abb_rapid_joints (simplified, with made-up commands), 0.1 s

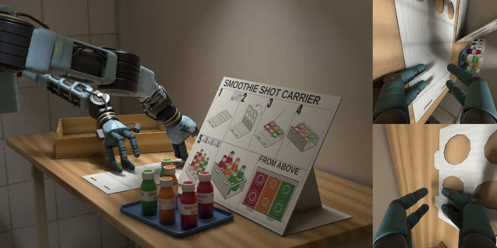R joints 73 -8 -104 42 -132 51 72, 651 44 25, 61 1 -79, -79 -2 -61, 25, tips 19 -20 131, 19 21 131, -19 21 131, -19 -20 131. L joints 62 52 -96 97 -53 35 -79, 434 66 32, 2 -80 -61, 0 -61 80, 39, tips 19 31 131, 19 -25 130, -19 -25 130, -19 31 131. Torso joints 804. Base. Camera -201 -1397 471, 48 85 -21, 87 -50 -3
T_ROB_R: MoveAbsJ [72.7,-8.2,-103.9,42.1,-131.8,51.3,71.7], v10, fine, tool0;
T_ROB_R: g_MoveTo 24.8;
T_ROB_R: Set_thumb [18.6,-20.4,131.1];
T_ROB_R: Set_index [18.6,20.6,130.7];
T_ROB_R: Set_middle [-18.6,20.6,130.6];
T_ROB_R: Set_ring [-18.6,-20.4,131.1];
T_ROB_L: MoveAbsJ [62.4,52.0,-95.8,97.3,-53.1,34.6,-79.5], v10, fine, tool0;
T_ROB_L: g_MoveTo 39.1;
T_ROB_L: Set_thumb [18.6,30.6,131.3];
T_ROB_L: Set_index [18.6,-24.8,130.0];
T_ROB_L: Set_middle [-18.6,-24.6,129.7];
T_ROB_L: Set_ring [-18.6,30.9,131.2];
Set_torso [803.6];
Set_base [0.0,0.0,0.0];

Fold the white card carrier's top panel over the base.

T_ROB_R: MoveAbsJ [72.3,-8.9,-103.9,40.2,-131.7,50.5,70.9], v80, fine, tool0;
T_ROB_R: g_MoveTo 25.6;
T_ROB_R: Set_thumb [18.6,-20.8,130.7];
T_ROB_R: Set_index [18.6,20.9,130.8];
T_ROB_R: Set_middle [-18.6,20.9,130.8];
T_ROB_R: Set_ring [-18.6,-20.9,130.8];
T_ROB_L: MoveAbsJ [61.6,51.4,-95.5,96.4,-52.5,34.7,-80.3], v40, fine, tool0;
T_ROB_L: g_MoveTo 55.1;
T_ROB_L: Set_thumb [18.6,30.8,131.3];
T_ROB_L: Set_index [18.6,-41.0,132.1];
T_ROB_L: Set_middle [-18.6,-41.8,131.8];
T_ROB_L: Set_ring [-18.6,30.7,131.5];
Set_base [0.1,0.0,0.0];
